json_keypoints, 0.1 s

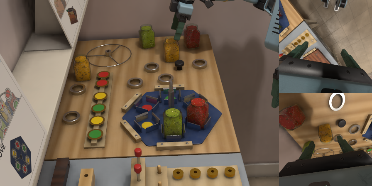R 135 -686 114, 22 -18 -96, 63 78 0, 76. L 431 -32 252, 0 0 -100, 0 100 0, 110. Base. Camera 1119 285 805, -52 -64 -57, -74 66 -6
{"right": {"points": [109.3, -664.5, 229.4, 105.2, -722.8, 114.2, 165.4, -648.5, 114.1]}, "left": {"points": [430.6, -31.6, 372.2, 430.8, 33.3, 252.1, 431.0, -96.7, 252.2]}, "base": [0.0, 0.0, 0.000]}

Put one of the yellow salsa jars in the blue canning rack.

{"right": {"points": [116.1, -669.0, 204.0, 111.9, -727.3, 88.7, 172.2, -652.9, 88.7]}, "left": {"points": [430.7, -31.7, 372.1, 430.8, 33.2, 252.0, 431.0, -96.8, 252.1]}, "base": [-0.1, 0.0, 0.000]}
